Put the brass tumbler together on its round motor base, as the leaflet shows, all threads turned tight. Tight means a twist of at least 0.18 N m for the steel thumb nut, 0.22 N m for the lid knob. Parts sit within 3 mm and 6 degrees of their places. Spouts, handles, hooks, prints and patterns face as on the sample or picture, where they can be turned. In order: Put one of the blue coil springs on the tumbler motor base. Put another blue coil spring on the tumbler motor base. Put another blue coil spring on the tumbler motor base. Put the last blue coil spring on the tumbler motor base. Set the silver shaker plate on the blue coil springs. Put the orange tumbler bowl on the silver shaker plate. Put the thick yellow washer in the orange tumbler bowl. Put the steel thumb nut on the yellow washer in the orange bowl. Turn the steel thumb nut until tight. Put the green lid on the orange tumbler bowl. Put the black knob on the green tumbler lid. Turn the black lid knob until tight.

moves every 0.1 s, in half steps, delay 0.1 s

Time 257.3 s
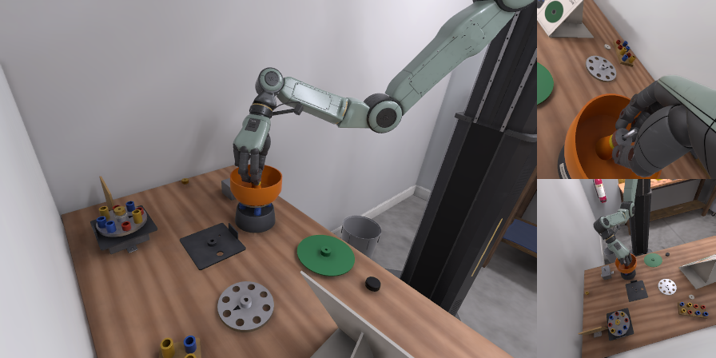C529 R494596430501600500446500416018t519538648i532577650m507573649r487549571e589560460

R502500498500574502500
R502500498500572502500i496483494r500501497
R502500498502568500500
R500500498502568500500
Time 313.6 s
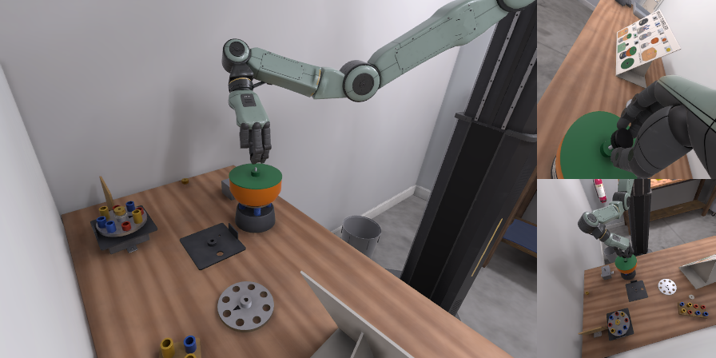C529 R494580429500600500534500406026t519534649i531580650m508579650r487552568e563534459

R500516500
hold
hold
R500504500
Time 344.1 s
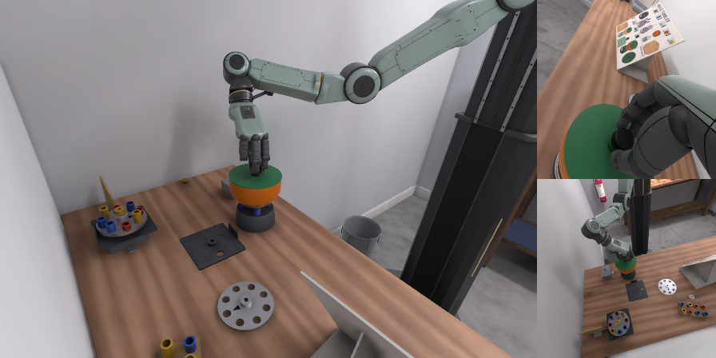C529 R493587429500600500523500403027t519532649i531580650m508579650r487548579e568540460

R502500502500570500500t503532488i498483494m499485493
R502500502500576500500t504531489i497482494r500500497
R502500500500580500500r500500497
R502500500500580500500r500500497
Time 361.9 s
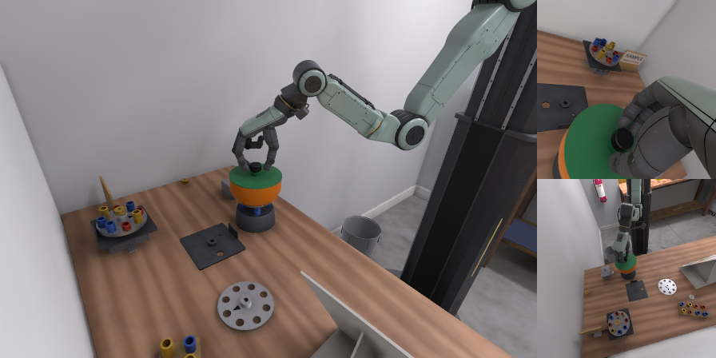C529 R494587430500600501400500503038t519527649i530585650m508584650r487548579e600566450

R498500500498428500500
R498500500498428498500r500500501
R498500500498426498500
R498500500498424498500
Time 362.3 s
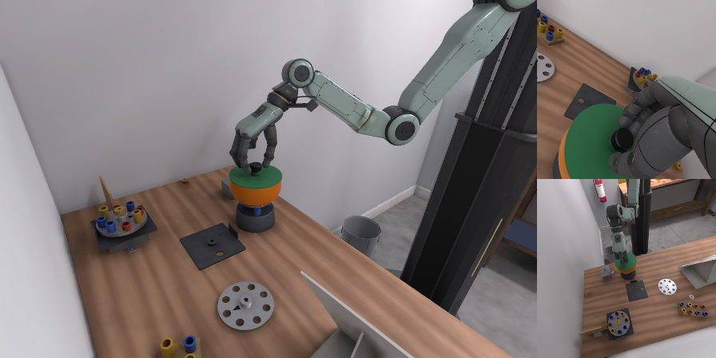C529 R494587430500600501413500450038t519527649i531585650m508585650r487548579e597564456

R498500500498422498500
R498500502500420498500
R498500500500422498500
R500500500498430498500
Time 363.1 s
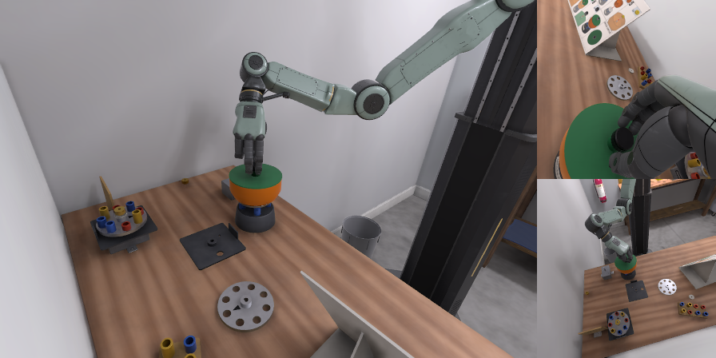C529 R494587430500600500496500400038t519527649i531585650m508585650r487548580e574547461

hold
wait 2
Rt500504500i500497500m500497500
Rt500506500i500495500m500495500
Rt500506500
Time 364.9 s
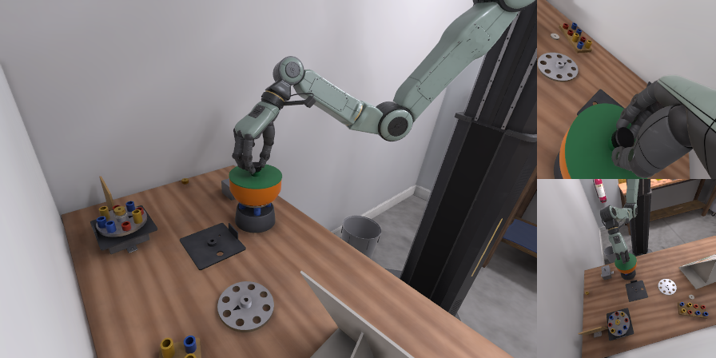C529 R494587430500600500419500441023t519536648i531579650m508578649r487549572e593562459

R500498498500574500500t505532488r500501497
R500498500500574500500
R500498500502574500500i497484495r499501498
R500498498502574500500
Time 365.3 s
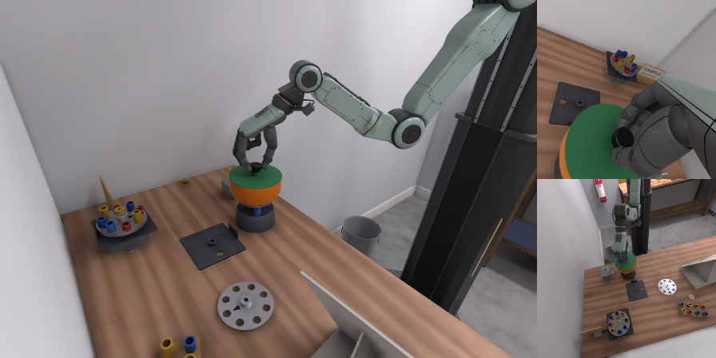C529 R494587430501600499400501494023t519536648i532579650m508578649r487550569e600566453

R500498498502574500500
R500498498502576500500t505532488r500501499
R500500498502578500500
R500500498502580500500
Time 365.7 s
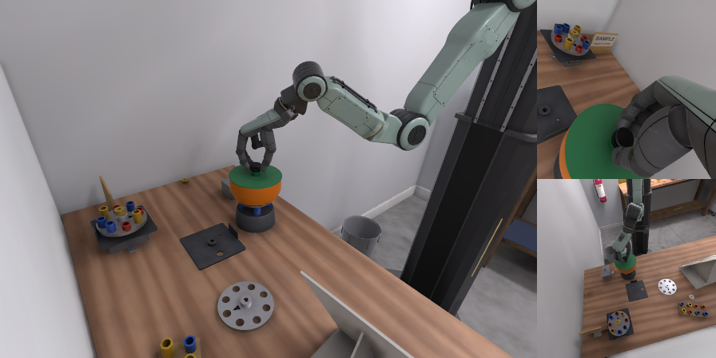C529 R495587429500600499413501550023t519536649i531579650m508578649r486551568e598564446

R500498498502582500500
R498498500500580498500
R498498500500568498500
R500498500502556498500
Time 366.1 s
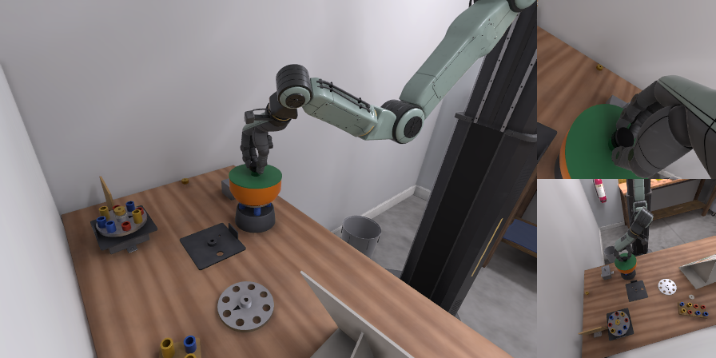C529 R494587429500600499458500591023t519536649i531579650m508578650r486551567e589556437

R500498500502540498500
R500498500500526498500
R500498502
hold
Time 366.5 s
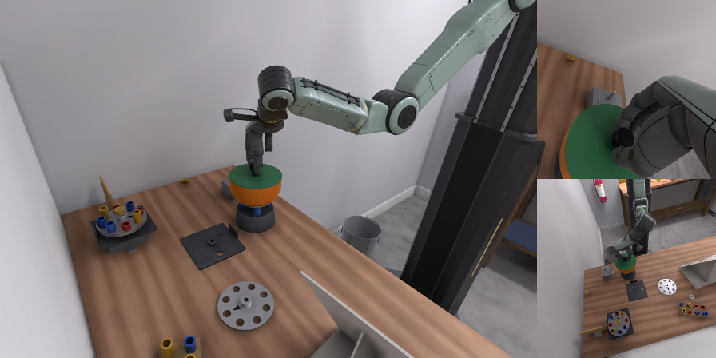C529 R494587429500600500484500599023t519536649i531579650m508578650r486551567e581548433

R500498502500500500500
hold
Rt504523493i498488497m499489496
Rt501507498i499497499m500497499
Rt500499500i500501500m500501500
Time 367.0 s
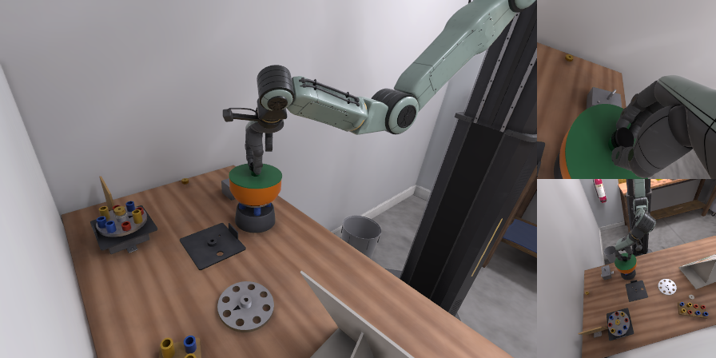C529 R494587429500600500484500599024t519535649i531579650m508578650r486551567e581548433

R500498500500498500500
R500500500500494500500i500501500m500501500
R500500500500484500500t500500499i500501500m500501500
R500500502500468500500t500498500i500503500m500503500
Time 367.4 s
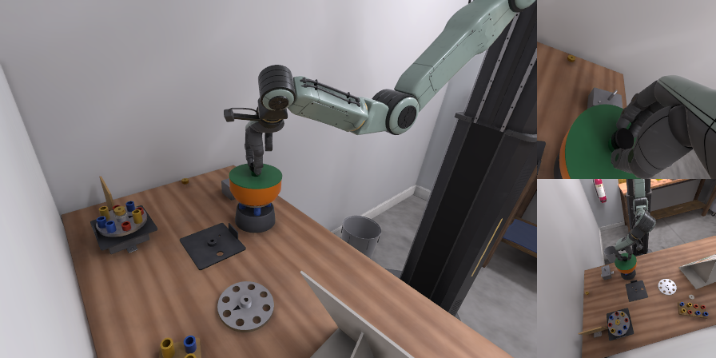C529 R494587429500600500480500598028t519533649i531580650m508579650r486551567e581548433

R500500502500446500500t500494500i500506500m500507500r500499504
R502500502500428500500t501494500i500505500m500507500r500499506
R502500502500420500500i500502500m500503500r500499506
R502500502500418500500t501499500r500499507
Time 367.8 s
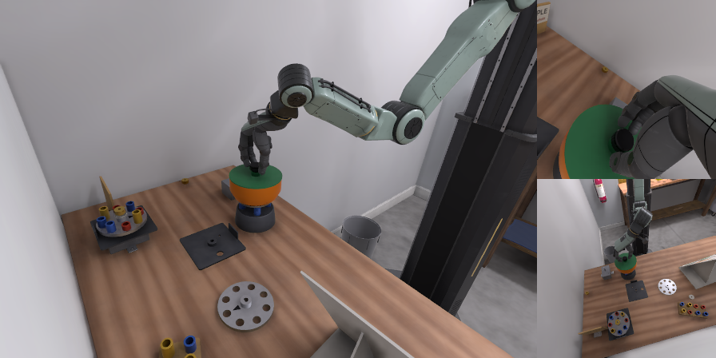C529 R494587429501600500439500579040t519527649i531586650m508586650r486550572e590557438

R500500502498420502500t500501500m500498500r500499506
R498500500498424502500r500499505
R498500502498426500500r500499503
R500500502498428500500
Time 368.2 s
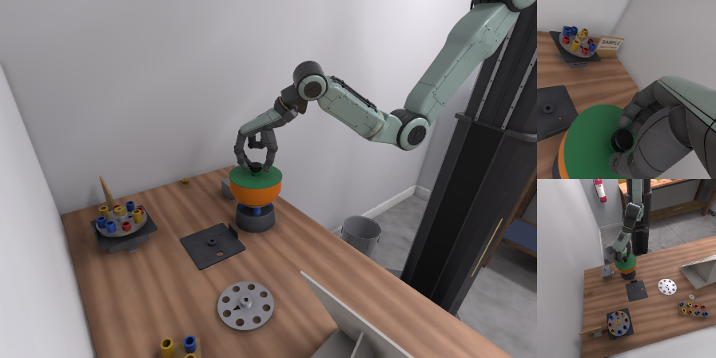C529 R494587430500600501405500530039t520527649i531585650m508585650r486549579e599564446

R500502500498428500500
R500502500498428500500
R498500502498430500500
R498500500498430500500
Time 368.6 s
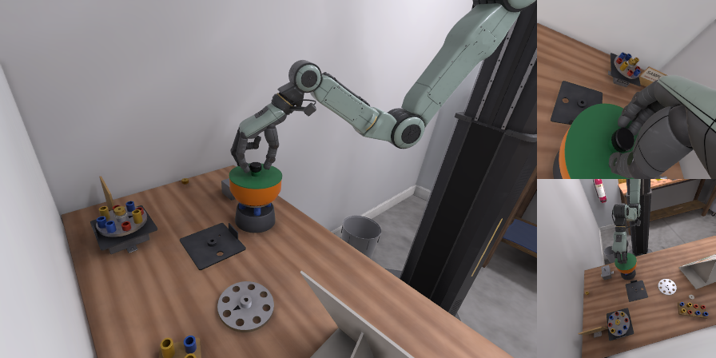C529 R494587430500600501403500475038t520527649i531585650m508585650r486548580e600566453

R498500500498428498500
R498500500500426498500
R498498500500428498500
R498500500498438498500
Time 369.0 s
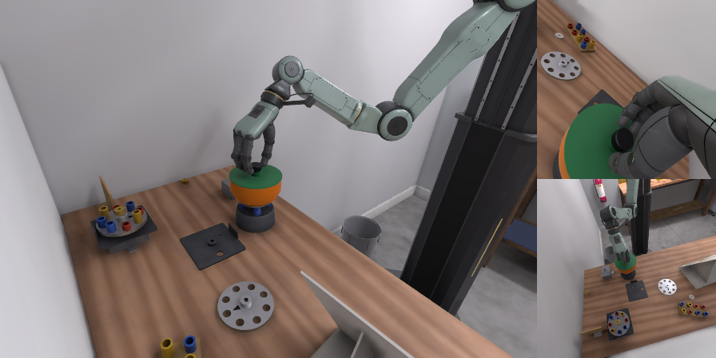C529 R494587430500600501431500428038t520527649i531585650m508585650r486548580e593562458

R498500500498450498500
R500498500500464498500
R500498500500476500500
hold
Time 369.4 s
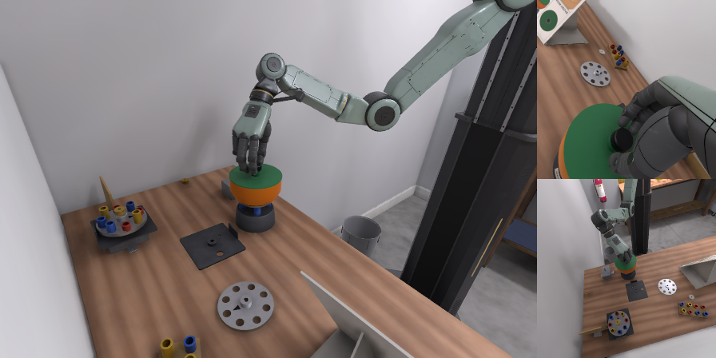C529 R494587430500600500460500408038t520527649i531585650m508585650r486548580e584556461

hold
hold
Rt500503500i499497500m500497500
Rt500505500i499495500m500495500
Rm500495500
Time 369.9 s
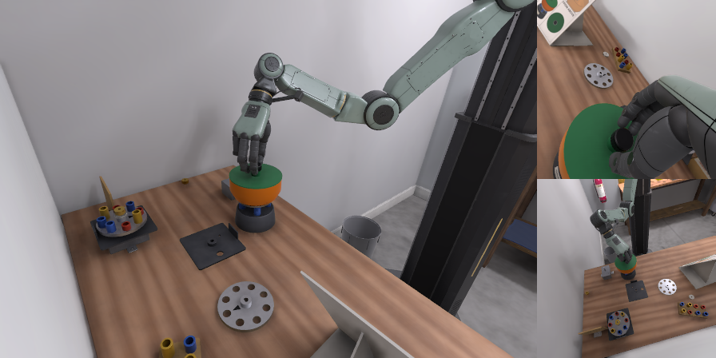C529 R494587430500600500462500407036t520529649i531584650m508583650r486548580e583555461

R500500500500502498500t500504500i500495500m500495500
Rt500504500i501500500m500495500
R502500500500504500500t500501500m500495500
R502500500500516502500t500505499i500496499m500497499
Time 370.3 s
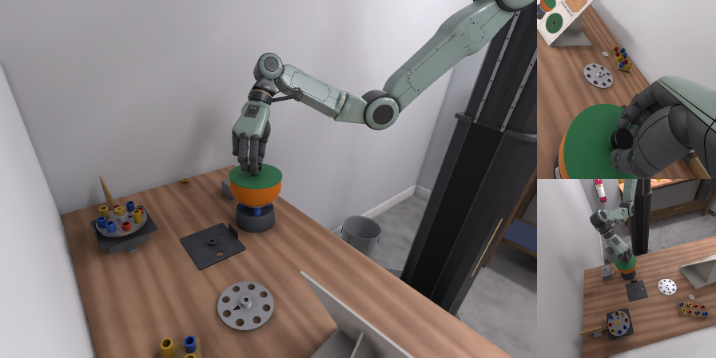C529 R494587430501600500461500408028t520532649i531581650m508578650r486548580e582555461

R502500500500530500500t501517495i499490497m500492496r500500497
R502500500500546500500t503527491i498485496m499487494r500500496
R502500500500560500500t504527491m499487494
R504498499500562500500t504529490i497486496m499486494r500500496
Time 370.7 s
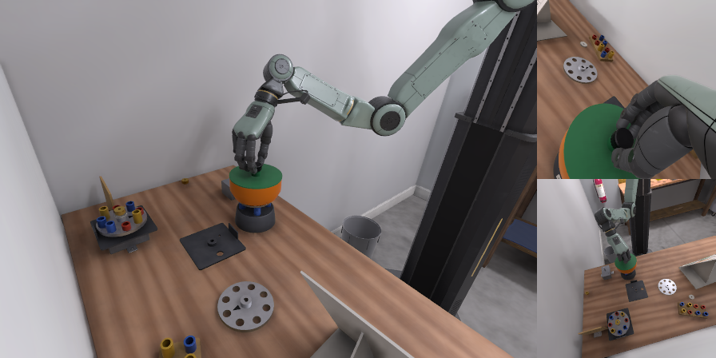C529 R494587430501600500432500427024t519535648i531578649m508577650r486548576e591561459

R502498498500556502500t504530489i497485495m499485493
R502500498500542502500r500500497
R502498500502526500500r500501497
R500498500502512500500r500501497
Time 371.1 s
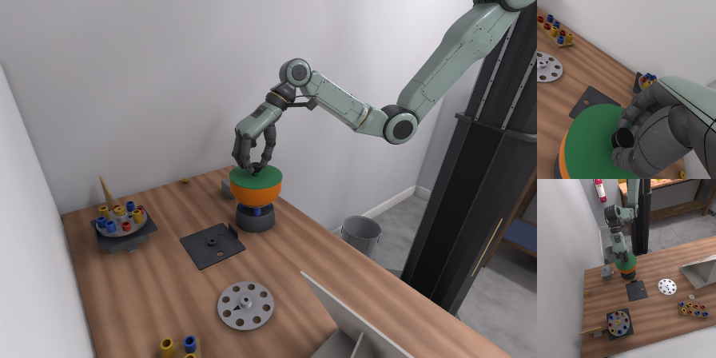C529 R494587430500600499413500451023t519535648i531579650m507577649r486548573e596564457

hold
R500498500m500486494r500501497
hold
R500500500500502500500t505532488i498484495m500485493r500501498
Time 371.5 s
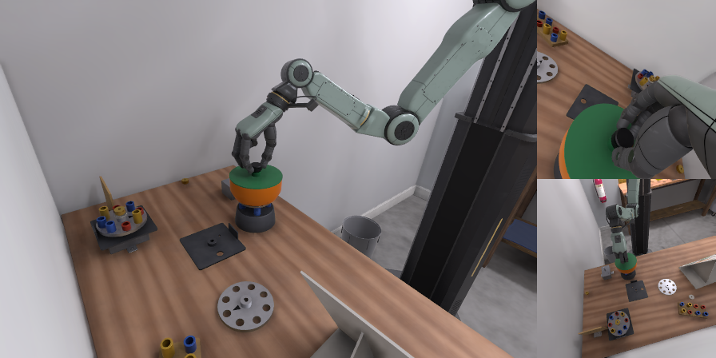C529 R494587430500600500411500454023t519535648i531578649m507577649r486550569e597564456

R500504500500506500500t505534487i498483495m500484493r500502498
R500508500500514500500
R500508500500532500500
R502508500500542500500
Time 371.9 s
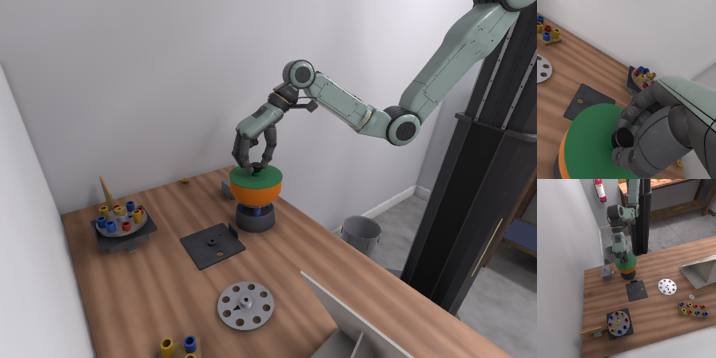C529 R494587430500600500406500466023t519535648i532578649m508577649r486552567e599565455

R500508500500530500500
hold
R500508500
hold
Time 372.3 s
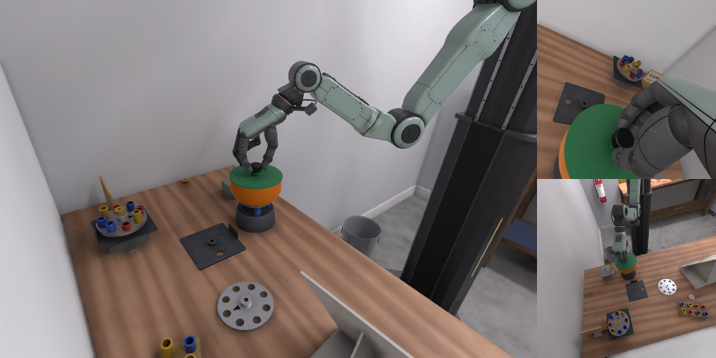C529 R494587430499600499402499478023t518535648i532578650m508577649r486552567e600566454

R500508500502506498500
R500508500502528498500
R500508500502546500500
R500508500502534500500
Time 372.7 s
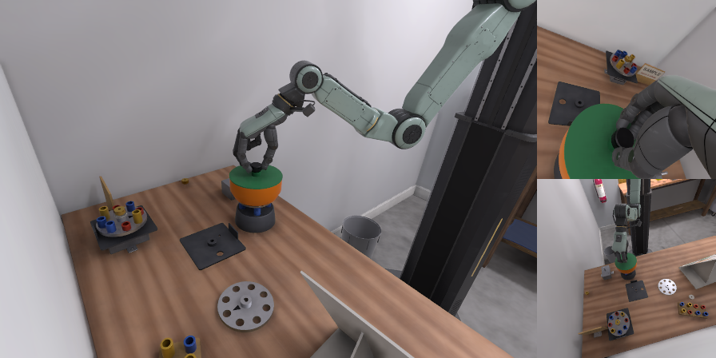C529 R494587430500600500400500492023t518535648i532578649m508577649r486552567e600566453

R500508500500514500500
Rt507534487
hold
R500508500502504498500
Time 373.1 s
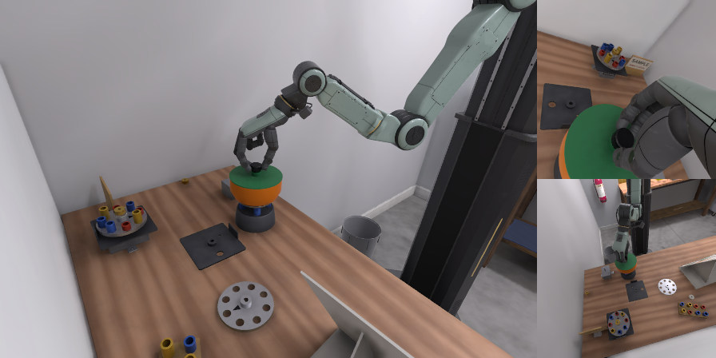C529 R495587430499600499400499503023t518535648i532578649m508577649r486552567e601566451

R500508500502528498500
R500508500500548498500t508534486i497483494
R500508500500536500500
hold
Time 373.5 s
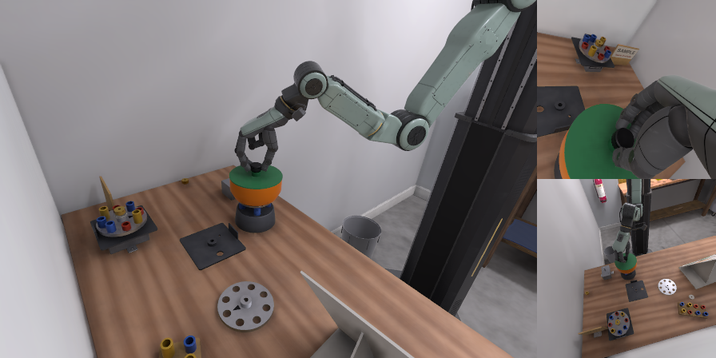C529 R495587429500600499403500524023t518535648i532577649m508577649r486552567e600565449

hold
R500508500502522498500
R500508500502540498500
R500508500502530500500
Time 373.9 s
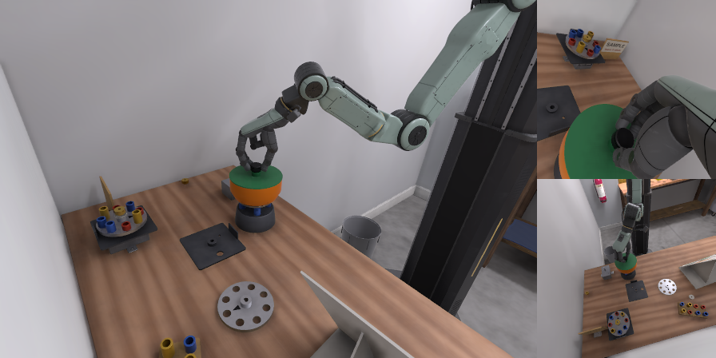C529 R495587429500600500409500540023t517535648i532577649m508577649r486552567e599564446

Rt510535487
hold
hold
R500508502500518498500
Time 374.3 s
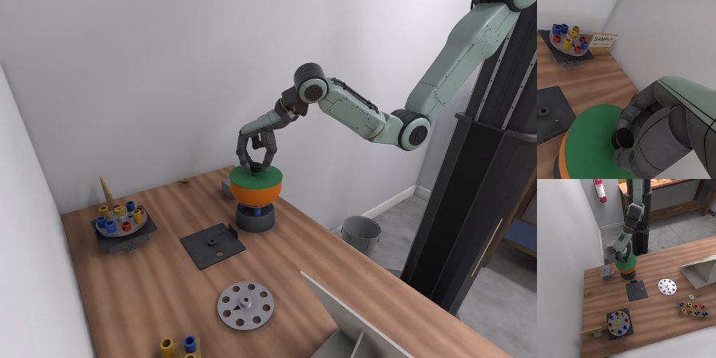C529 R495587429499600500410499544023t517535648i532577649m508577649r486552567e599564445

R500508502500534498500
R500508500500524498500t511535486i496483494m499483493
hold
hold
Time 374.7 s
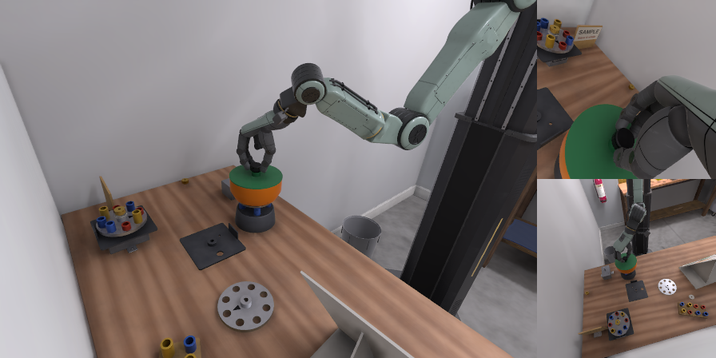C529 R495587429500600500418500557023t516535648i532577649m507577649r486552567e597563443

R500508502502518498500
R500508502502532500500t513535486
R500506500500524500500
Ri496481494m501488495
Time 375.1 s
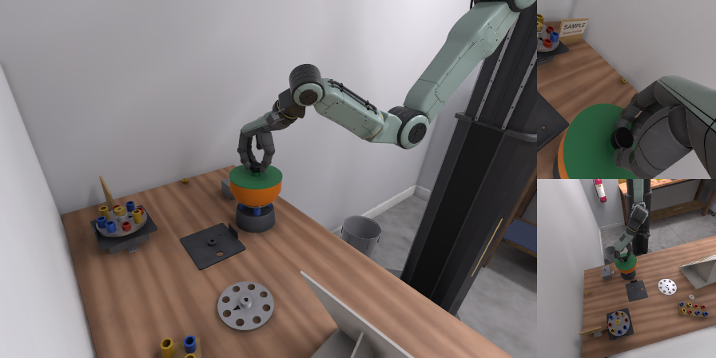C529 R495587430499600500426499567021t517536647i532578649m507574648r486552567e595561442

hold
hold
R498506498502486500500t507518495i498490497m499493497
R498506498502470500500t499500500i501499500m499500500
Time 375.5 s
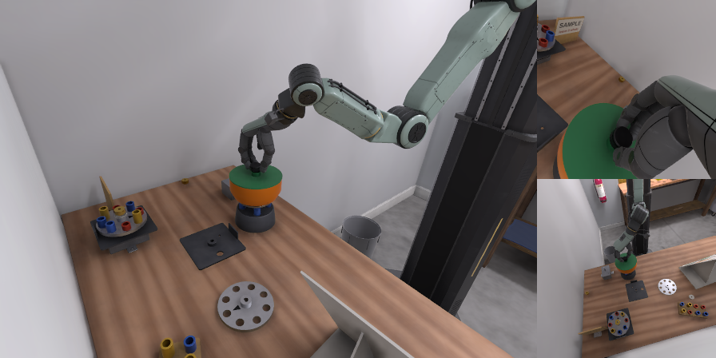C529 R495587430500600500426500567022t518536647i531579650m508574649r486552567e595561441

R498508498500466498500t499500500i501500500
R498506500500466498500t498499500m500501500
R498500500500474500500i500500499m500501500
R500494498498482500500t499500499i500501499m500502500
